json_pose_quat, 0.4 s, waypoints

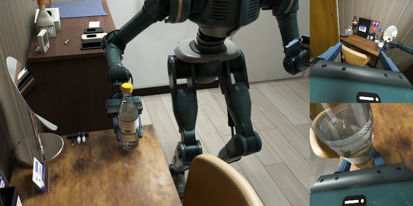R 413 -446 54, 83 2 -56, 3 -100 1, 57. L 421 100 279, 49 -87 -7, -87 -48 -5, 110. Camera 1169 -540 670, -82 19 -55, 22 97 0
{"right": {"position": [0.413, -0.446, 0.054], "rotation": [0.005, -0.884, -0.015, -0.467], "gripper": 0.057}, "left": {"position": [0.421, 0.100, 0.279], "rotation": [0.331, 0.622, -0.386, 0.596], "gripper": 0.110}}

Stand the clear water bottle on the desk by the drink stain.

{"right": {"position": [0.406, -0.449, 0.040], "rotation": [-0.001, -0.887, -0.015, -0.462], "gripper": 0.052}}
